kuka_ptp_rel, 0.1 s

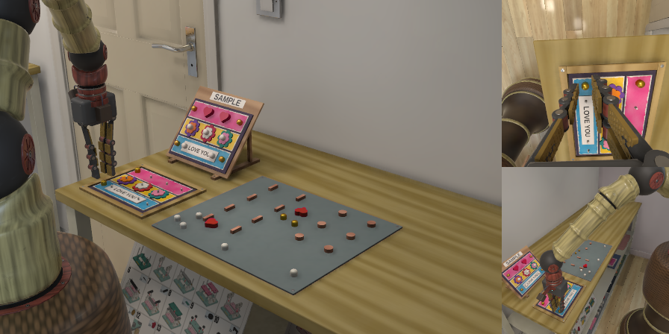R joints -72 41 25 68 0 46 135, 252 670 46, 0 1 -100, 89 45 0, 21. Torso joints 253. Base. Camera 83 -966 716, 29 87 -39, 95 -32 -3

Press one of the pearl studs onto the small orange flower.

PTP_REL {A1 1.12, A2 -2.45, A3 0.81, A4 2.40, A5 0.04, A6 -0.77, A7 -1.14}
GRIP(23.9)
